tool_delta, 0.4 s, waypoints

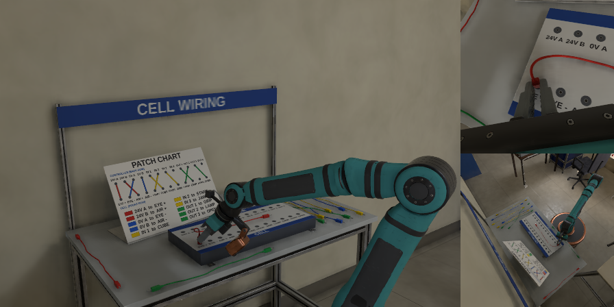R -105 625 1360, -58 77 28, 43 0 90, 11. Camera 694, 0 24 97, 100 2 0

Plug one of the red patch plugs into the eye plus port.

R500501499500499500514
